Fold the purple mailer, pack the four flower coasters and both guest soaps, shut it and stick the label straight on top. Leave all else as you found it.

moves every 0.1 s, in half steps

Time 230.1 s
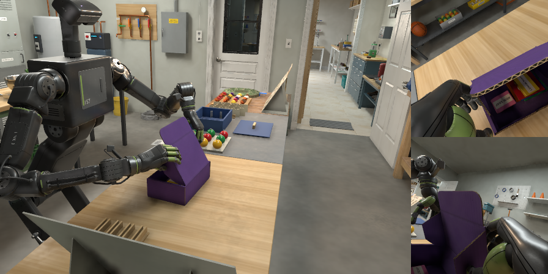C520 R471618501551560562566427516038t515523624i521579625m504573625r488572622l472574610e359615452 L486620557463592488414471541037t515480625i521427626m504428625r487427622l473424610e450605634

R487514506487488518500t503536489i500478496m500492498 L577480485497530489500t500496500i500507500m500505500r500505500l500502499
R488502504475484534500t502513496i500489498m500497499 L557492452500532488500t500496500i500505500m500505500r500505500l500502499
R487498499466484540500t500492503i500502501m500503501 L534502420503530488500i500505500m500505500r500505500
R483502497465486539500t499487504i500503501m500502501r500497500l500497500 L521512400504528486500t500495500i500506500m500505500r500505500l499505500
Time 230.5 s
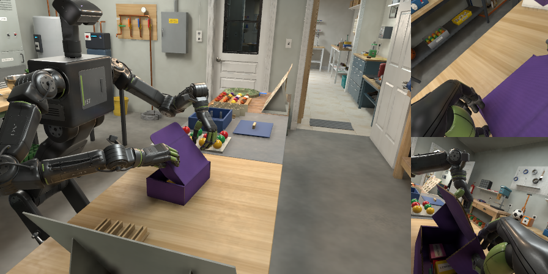C520 R468620501528581552578449536022t515534621i521574625m504570624r488572622l472573610e365602439 L498619546469595497423477560030t511478625i521432625m504433625r487432622l473426609e458599624

R481504500460488532500t499487503i500504500m500503501r500499500l500499500 L512516391504528486500t501494500i500506500m500505500r500505500l500505500
R482506510455488524500t500496501i500501500m500500501r500498500l500498500 L508516386501528487500t506492500m500505500r500505500l500505500
R485506514454490519500t501500500i500502500m500502500r500502500l500502500 L507516385501528487500t508491500i500506500m500505500r500505500l500505500
R485508517454494514500t500502499i500506500m500507500r500507500l500507500 L505514391503526488500t510490500i500506500m500505500r500505500l500505500
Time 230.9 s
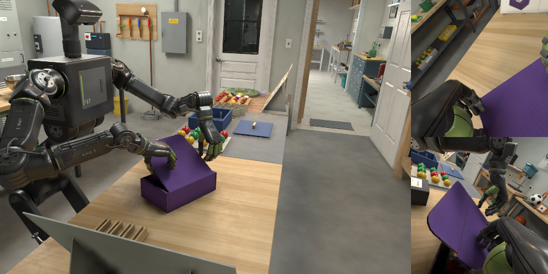C520 R464623500510596524582478553051t516510625i520579625m504571625r488571622l472573610e375595436 L502623523478597506436481574023t501477624i521439626m504439625r487438622l473432609e462596605

R486506524450498509500t499498499i502512500m500514500r500514500l501513500 L500506427501516491500t512488500i500506500m500505500r500505500l500505500
R486506527446502507500t499502499i502508500m500510500l500510500 L496500472t510490500i500506500m500505500r500505500l500505500
R487502529443508505500t500493500i502509500m500510501r500511500l501509500 Lt502494500i500506500m500505500r500505500l500504500
R488502532441512502500i501507500l500506499 Lt501496500i500506500m500505500r500505500l500504500
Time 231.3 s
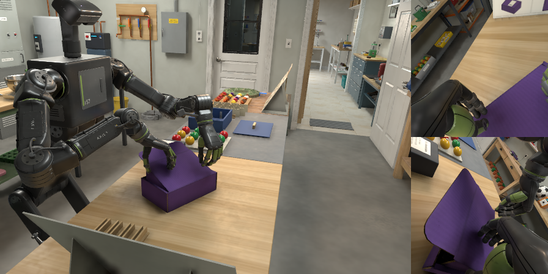C520 R461624503506599485585503552064t515510624i521592625m504585625r488586622l473587610e389595440 L502624516481598507439482577003t515464625i521446626m504445626r487444622l473438609e462594597

R488502532439516500500t500493500i501508500m500505500r500505500l500506499 Lt500495500m500505500r500505500l500504500
R488502532443516501500t500494501i501507500m500505500r500505500l500505498 Lt500495500m500504500r500504500l500504500
R491502534461512502500t500496500 Lt500495500l500504500
R494502541482506503500t500495500i501505499m500505500r500505500l499506498 Lt500496499i500503499m500502499l500506500
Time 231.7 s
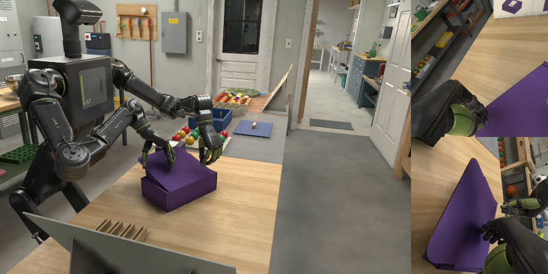C520 R459624508502588452590519538077t515503624i521599625m504591625r488591622l473590609e407597453 L502624516481598507439483577000t515460625i521449626m504449626r487449622l473443609e462594597

R497504555504502505500l499505498 Lt501486495i499508497m500504498
R501504564522500506500t500496500i502504500m500504500r500504500l499506498 Lt502483493i499510496m500505498
R502506562532502505500 Lt501490496i499506497m500502499
R504508556537506504500t500498500m500502500r500502500e491524515 Lt501498499i500502499m501500500
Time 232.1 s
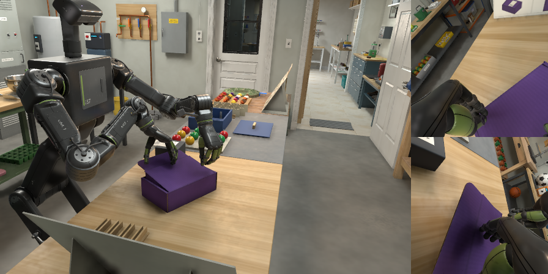C520 R460626521498595468591515539086t515499624i521604625m504595625r488595622l472596606e411601460 L502624517481598507439483577000t514457624i521449626m504451625r487449622l473447609e462594597

R502512550541510501500i501499500e480528509 Lm500500499
R502512543539512500500i501498500m500501500e472530504 L497498501t501498499m500501500
R499508525525508501500i501498500 Lm500501500
R499502509509502501500i501498500
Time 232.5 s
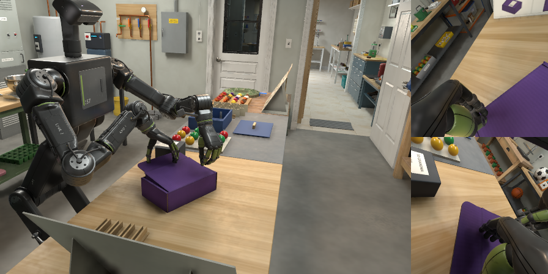C520 R461628529497599490593507535086t515498624i521602625m504596625r487596622l472597606e406607462 L502624516481598507439483577000t515459624i522449626m504450625r487449622l473447609e462594597

Ri501498501
Ri501497501
L497498498500502500500
Ri500497500 L484504476500516500500
L470510449500530500500
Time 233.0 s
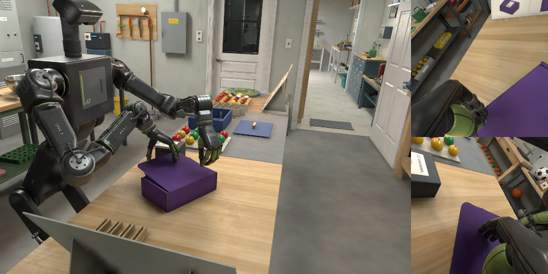C520 R461628529497599490593507536085t515498624i522600625m504596625r487596622l472597606e406607462 L500624514481598508443483580000t515459624i522449626m504450625r487449622l473447609e462594596

L465512439500538500500
Ri500498501 L465512439498538499500
L465514442498536499500
R497500501501502498500i499498501 L468516448500532500500i499503499e495478455
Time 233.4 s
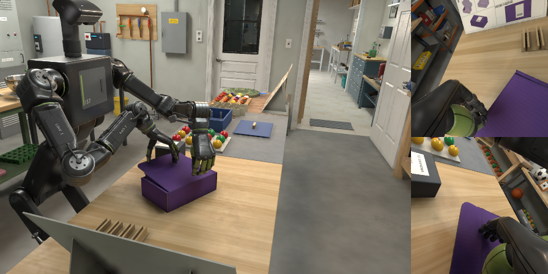C520 R461628529497599490593507536085t515498624i522600625m504596625r487596622l472597606e406607462 L493628501484598513467483593000t515459624i522449626m504450625r487449622l473447609e460592584

R497506498509516494500 L479528469500520500500e501482475
R498510496516530489500 L491538488498508499500e501494494
R499512495519536488500 L497528498
R499512495520536486500t501500500 L497512505500500500500i500501500
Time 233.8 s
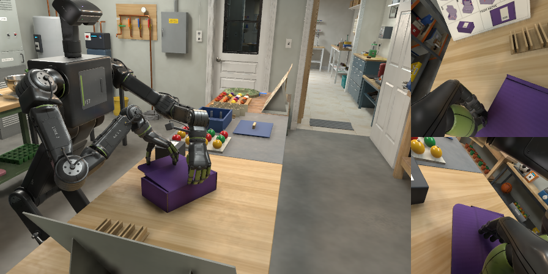C520 R461630528502600499598499522084t514498624i521598626m504596625r487596622l472597606e400611461 L491633496486598514476483596000t514460624i521451625m504451625r487449622l473447609e460589581

R496512495523530486500i500497499 Lt503482493i500507497m500504498
R496512495525524482500t502498500i500500499m500502500r500503500l500502499 Lt505468484i499515492m500507495
R495512497527514479500 L497512505t506462478i498519489m500509494
R494512499528506473500t502495500i500504500m500504500r500504500l500503498 Lt507464479
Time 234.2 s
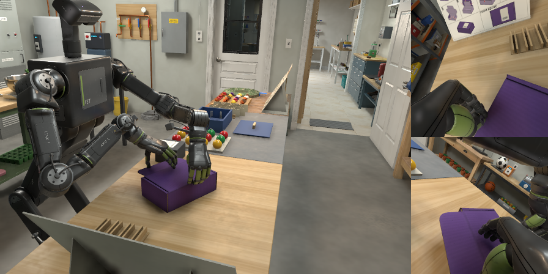C520 R461632527515598515599485500085t514496624i521596625m504597625r487597622l472597606e387617460 L491633496486598513476484596000t513456623i521452624m504452624r487449622l473447609e460589581

R490514501534498467500
R488516500536492463500t501495499i500504500m500504500r500504500l500503498 Lt508468481
R488518500532490463500t500496499m500503500l500503499 Lt508469481i498518490
R492516502528490465500t499494498i500505499m500505500r500505500l500504498 Lt507473484i499516492m503508496
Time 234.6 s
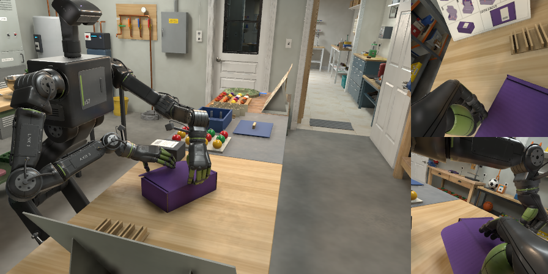C520 R460634528538583541592460496096t518490623i521602625m504602625r487602622l472601604e366618454 L491633496486598513476484596000t512451621i521453624m502451624r487449622l473447609e460589581

R492516505520492470500t498495498m500504500r500504500 Lt505484491i500510496m502505498
R492516505513492475500t497496498 Lt504491495i500506498m502504499
R495512504508494484500t496499499 Lt502497498i500502500m501502499
R500504500502498492500t496502500 Lt500506501i498496502m501500500
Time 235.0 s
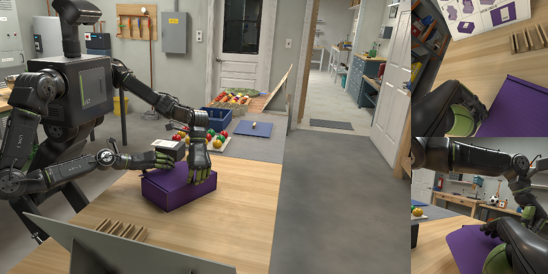C520 R458637529548570552584446496096t519485621i521606624m504605626r487606622l473601604e355619457 L491633496486598513476484596000t513452621i523454624m503450625r487449622l473447609e460589581

Rt496504501 Lt500505501i500496502
Rt496505502
R503502499t495507502 Lt501504500i502496501m499500500
Rt493507502 Lt500504500
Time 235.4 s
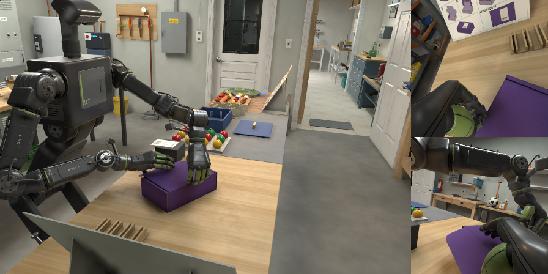C520 R458637529549570553584445495096t519487622i521606624m504605625r487606622l473601604e355620457 L490633496486598513476484596000t512454621i522454624m503449625r487449622l473447609e460589580

Rt492507501 Li502495502
Rt492505500
Rt492505500
Rt492504500
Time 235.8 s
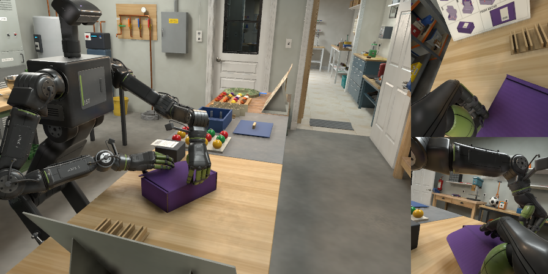C520 R458637529549570553584445495096t517490623i521606624m504605625r487606622l473601604e354620458 L490633496486598513476484596000t512456620i523454624m502449625r487449622l473447609e460589580

Rt492505501
hold
Rt492506501
hold
Rt492505500 Lm501501500
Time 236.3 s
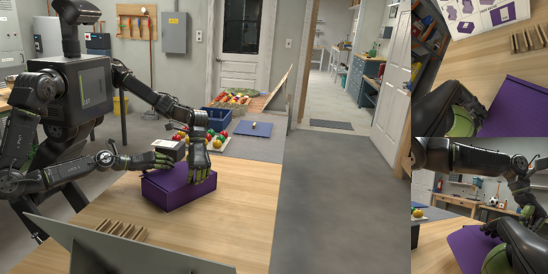C520 R458637529549570553584445495096t516488623i521606624m504605625r487606622l473601604e354620458 L490633496486598513476484596000t512456620i523454624m502449625r487449622l473447609e460589580

Rt492505500 Lt500503501
hold
hold
Rt492505500
Rt492504500
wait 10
Lm500501499
Lt500502501
hold
R508498495497500498500
R509498494493500496500
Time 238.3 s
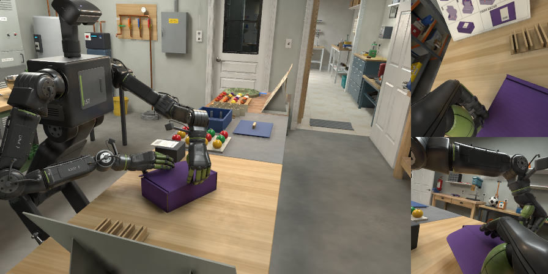C520 R458637529549570552584445494096t515489622i521606624m504605625r487606622l472602603e354620458 L491633496486598513476484596000t511457620i523454624m503449625r487449622l473447609e460589580

R512500491490500494500e509496494
R513500489488500493500e509498496
R513498489488502493500e505500499
R510498492
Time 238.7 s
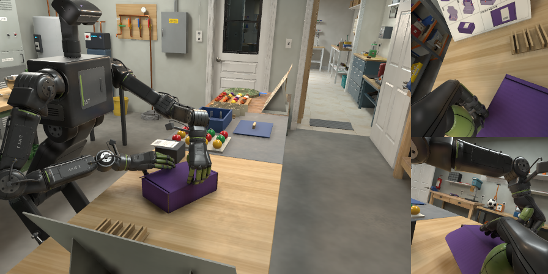C520 R459637528552571547582442497096t516488622i521606624m504605625r487606622l472602603e354620458 L491633496486598513476484596000t512457621i523452625m503449625r487449622l473447609e460589580

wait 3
Lt500501501
Li500498501
hold
Rt492506500 Lm501502499
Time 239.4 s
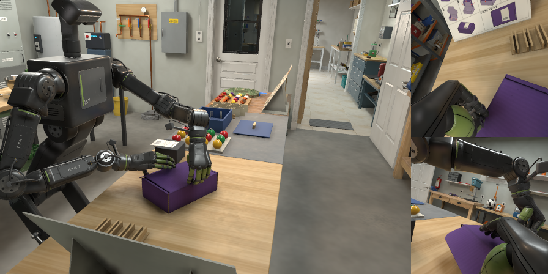C520 R459638528552571547582442496096t516488622i521606624m504605625r487606622l472603603e354620459 L491633496486598513476484596000t512457621i523451625m503449625r487449622l473447609e460589580

Lt499501500
R508498495495498497500
Rt492504500
R508496495
Rt492504501 Li500499500
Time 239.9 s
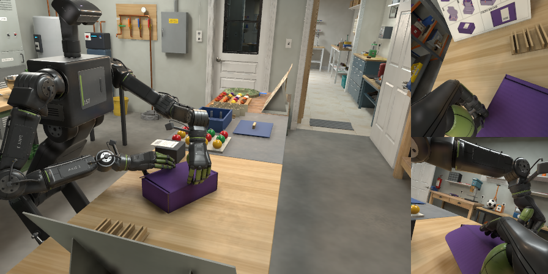C520 R459638528553571546581442497096t517489622i521606624m504605625r487606622l472603603e355620459 L491633496486598513476484596000t512457621i523451625m504450625r487449622l473447609e460589580

hold
Rt492505501
hold
hold
Rt492507501
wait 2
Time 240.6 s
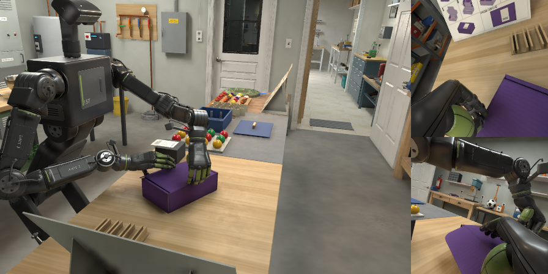C520 R459638528553571546581442497096t518489622i521606624m504605625r487606622l472603603e355620458 L491633496486598513476484596000t512457621i522451625m504450625r487449622l473447609e460589580

Rt493506500
hold
Rt493506501 Li500500501
Rt493505501 Lt500501500m500501499
Rt493505501
Lm500501500
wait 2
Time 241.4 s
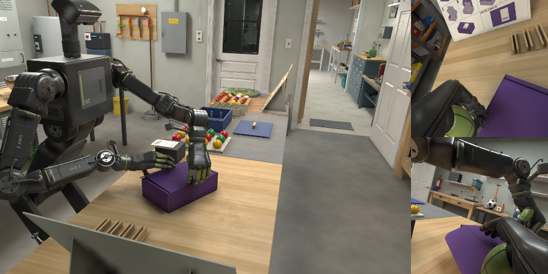C520 R459637528553571546581442497096t518488622i521606624m504605625r487606622l472603603e355620458 L491633496486598513476484596000t512458621i522453625m504450625r487449622l473447609e460589580

R505504496504494493500m500501500
R503510495507490488500 Li500502499m500501500r500504500l500504500
R505508491501492487500
R508502491496496488500
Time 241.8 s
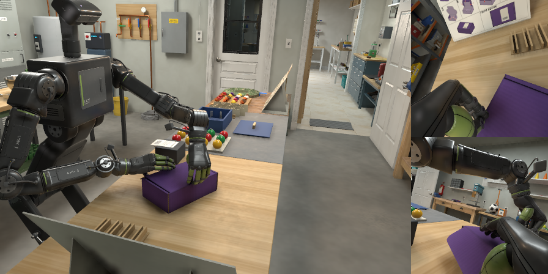C520 R459639527554567551579438498096t518489623i521606624m504606626r487606622l472603603e352621460 L491633496486598513476484596000t512458621i522454624m504451625r487451622l472449609e460589580

R510500492
R508498495
Lt500499500i501499501
Rt494504501
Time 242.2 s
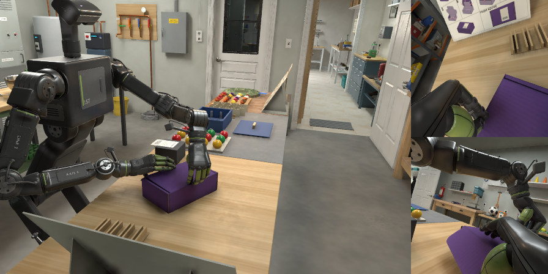C520 R460639527556566551576436500096t518489623i521606624m504606626r487606622l472603603e351621461 L491633496486598513476484596000t512459621i522455624m504451625r487453622l473451609e460589580

hold
hold
Rt494505500
hold
hold
Rt494504501
hold
Rt494504501
hold
Li499500500
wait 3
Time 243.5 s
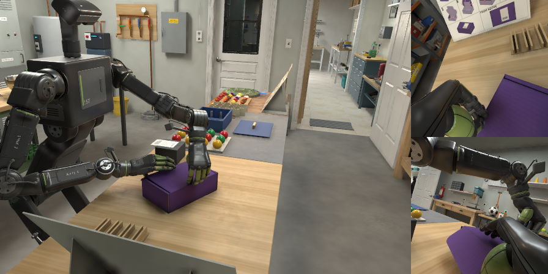C520 R460639527556566551576435500096t519489622i521606624m504606626r487606622l472603603e351621461 L491633496486598513476484596000t512459621i522454624m504450625r487453622l473451609e460589580

Lt500501500
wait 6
Lt500499500
Rt493505500
hold
hold
hold
hold
R516478493486512503500
R523460488477522512500t493504501
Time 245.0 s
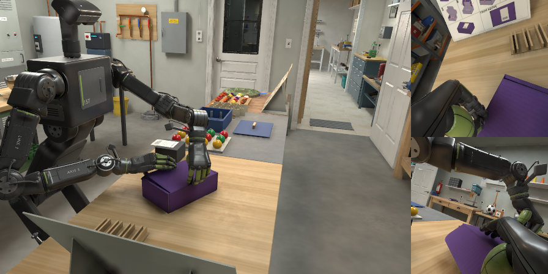C520 R461637526557570544578438498096t518489622i521606624m504606626r487606622l472603603e352621460 L491633496486598513476484596000t511459621i522454624m503450625r487453622l473451609e460589580

R526452483478520513500
R527458479485514510500t494506501i500499500m500499499r500499500
R527462479489512510500m500499500 Li500498501r500496500l500496500
R526464481491508511500t495508502i500498501m500497500r500497500l500499500
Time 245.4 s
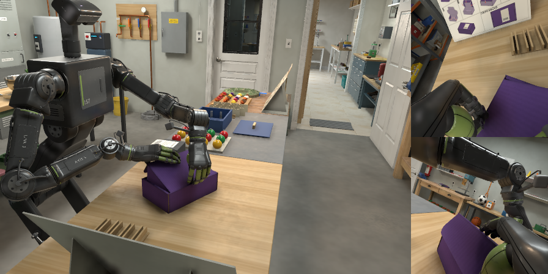C520 R466629521554578531583445494096t516490622i521605624m504605625r487605622l472603603e362620457 L491632495486598513476484596000t511459621i522454624m504450626r487451622l473450609e460588580

R522474483493500508500i500498501
R519484484495494504500t497508502i500495501m500496500r500496500l500499501 Lt502491497i500502499m500503498
R517490484497490501500i500494501 Lt503489497
R515492486497488498500i500494501 Lt503488497i499503499m501504498
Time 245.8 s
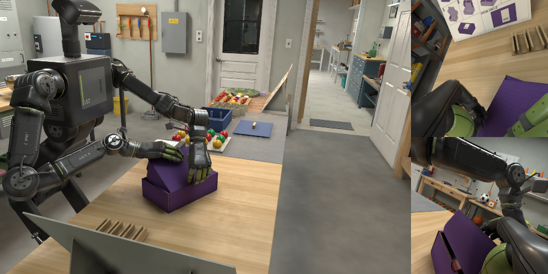C520 R469626518551580531584446499096t515491623i521603624m504601625r487601622l473600604e368615452 L491632495486598513476484596000t511457621i522455624m503450625r487449622l473447609e460588580

Ri500494502 Lt504488497i499503499
R505496496i499494502 Lt504487496i499503498
R503498499 Lt505486495i499504498m501505497
Ri499493501 Lt505486494i499505497m501506496
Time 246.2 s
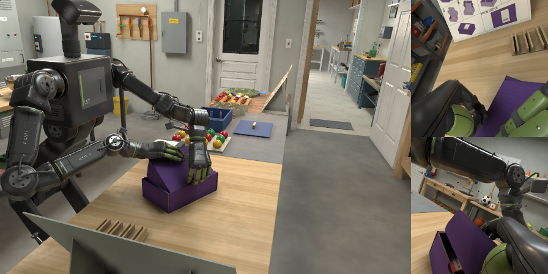C520 R470626517551580532584446501095t516492623i521603625m504601625r487601622l473601604e369614450 L491632495486598512476484596000t512454621i522454624m504448626r487449622l473447609e460588580

Lt505486494i498506497
R503500499498498503500t499505502m500498500r500498500l500498501 Lt505485494i498507497m500508496
R502500501494496506500t499506502i500493501 Lt506484494i498508497m500508496
R502502501493494508500t499510502i500494501m500499500r500494500l500495502 Lt505486494i499506497
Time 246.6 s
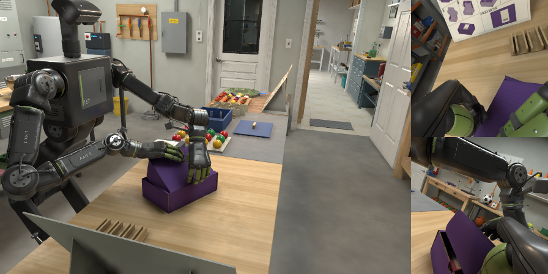C520 R470626517549581531585447503094t517492624i521601625m504599625r488599622l473599605e370613449 L490632495486598513476484596000t511453621i521455624m503448626r487449622l473447609e460588580

R501504503492494509500t498523502i500489502m500496500 Lt504495498i501502499m501505498
R501504503491496511500t498537500i499481503m500492500 Lt503503501i501496501m500502499
R501504503488496512500t500544496i499477502m500489500 Lt504498499i501498500m500504498
R499504506487496513500t499529497i499484502m500494501e534482490 Lt505483493i499506497m501508496
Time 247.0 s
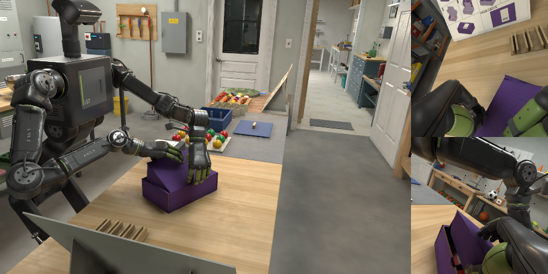C520 R469627518542586528589454508052t519523625i521589627m504590625r488595622l473595606e374610447 L491633496486598513476484596000t511454621i521455624m503448626r487449622l473447609e460589580

R499504506485498514500t499528491i500474496m500483498r500490500l500492503 Lt506477489i499510495m501510495
R498506508483498516500t499509497i500486499m500492499r500494500l500495502 Lt506477489
R496510511479500520500t499494501i500501500m500504500r500501500l500501500 Lt508476488i499510494m501511494
R492514514477502523500t498492502r500506500l500505498 Li501510494
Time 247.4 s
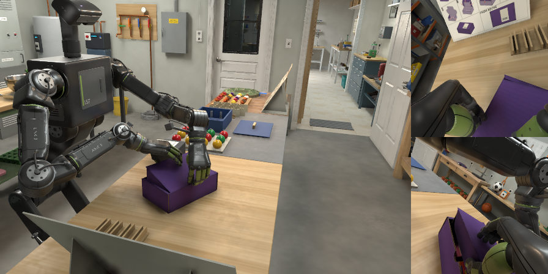C520 R468629519532593516593466513049t522524625i520588627m504587625r488591622l472593608e382609448 L491633495486598513476484596000t509452621i519456623m501447627r487449622l473447609e460589580

R493510515477504523500t497492502i501505501m500508501r500508500l500506498 Lt510475487i501511494
R492508516475508522500t496499500i501501500m500503500r500502500l500502499 Lt509476487
R488512523471512525500t496499500i501502500m500503500r500503500l500502499 Lt508476486m504512493
R485518528467516524500t497485499i501510499m500509500r500508500l500505497 Lt508475485i498511494
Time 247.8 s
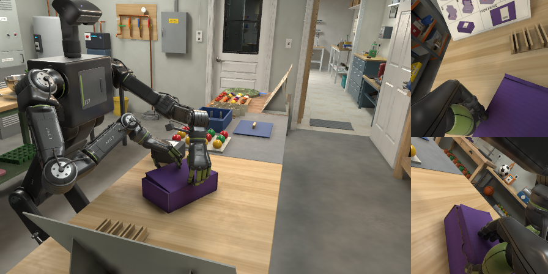C520 R466631521518598500598482510058t519520626i520592627m504592626r488596622l472596606e395610456 L491633496486598513476484596000t511450620i521457622m502446627r487449622l473447609e460589581

R484524530465522519500t497479499i501513498m500506500r500507500l500501500e567510571 Lt508474485m503514493
R486520524472520511500t497483498i501513496m500501499r500501500l500499501 Lt508474484i498512493
R492510514485510505500t498493499i501510496m500495499r500495500 Lt508474484i498513493m500516492
Ri501507497m501494500r500492500l500497502
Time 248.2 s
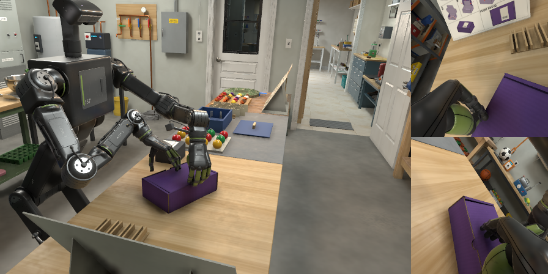C520 R463635525508598479600492500088t516500624i521608623m503597625r488598622l472597606e404612468 L491633496486598513476484596000t512448620i521457623m507444628r487449622l473447609e460589581

Rt499500500i500501500m501495500
Ri500495503m501495501 Lt508476485i498515492r500504500l500504500
R493494500t499504500i500480503m500493500r500496500l500498501 L501492514500500500500
R479480497i500486502l500496502 L512460535498500499500
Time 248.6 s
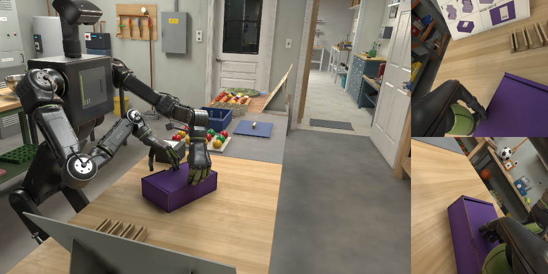C520 R462635525508598479600492500077t515502625i521597626m504591625r488592622l472594607e405612468 L491632498486598513476483596000t512448620i521457623m510444628r487452622l472451609e460589582

R468468495t500505500i500488500m500495500r500496500l500493502 L522440560496500495500t507478486i498514492m495515492r500501500l500501500
R465462495t500504500i500492500m500495501r500496500l500496501 L525446585492500490500t505490495i499504498m495510495r500496500l499496501
R481456512504492498500t500511500i500488500m500488500r500489500l500488501 L524462603489500491500t504510503i501489502m496499498r500489501l499489501
R512442547512474488500t500511500i500488500m500488500r500489500l500487500 L528468608487500490500t505517504i501485503m500496497r500491500l500489500
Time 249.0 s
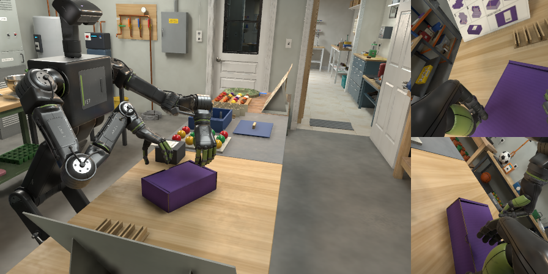C520 R457627525509598481600491502063t515508625i521586626m504585626r488587622l472587609e404612466 L497623513492599508475490596000t510450620i520456623m504444627r487449622l472447610e464590600

R530442574519460481500t500510500i500489500m500488500r500489500l500488500 L527470605488500488500t505519504i501483502m500493498r501492499l500491500
R530456581522456478500t500510500i500488500r500489500l500496500 L527468605490500489500m500495499r500493499l500494499
R521472581523456477500t500509500i500495500m500495500r500494500l500496500e500496493 L520474582491500492500i500491501l500495500
R510482581524456475500t500503500i500494500m500496500r500495499e491500488 L508486540
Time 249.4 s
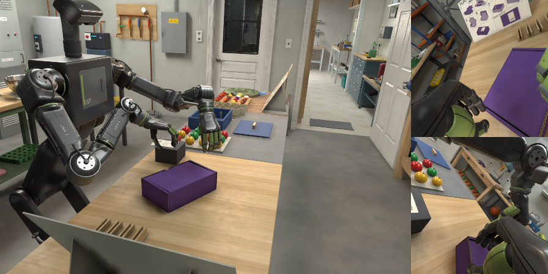C520 R465617545529596504590471533036t515522625i521573626m504572625r488573622l472574609e407610467 L503616536500600498475502597014t515468624i521439625m504438625r487438621l472436609e463592620

R500490577526454476500t500503500e482506487 L499496509
R491494574526454476500t501506498i500494499m500497499r500498500 Le504492500
R481500570528456477500t500502500i500499500m500499500
R469504567528456477500
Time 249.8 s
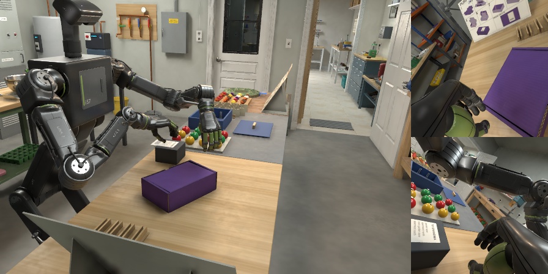C520 R463616562538586533568450553029t515525624i521568625m504569625r488571622l472573609e403612465 L503616536500600499475501597015t515469624i521438625m504438625r487437621l472435609e463591622

R460510562528456477500
R451516557528456477500
R444520550530458478500 L498498499
R436526541531458479500
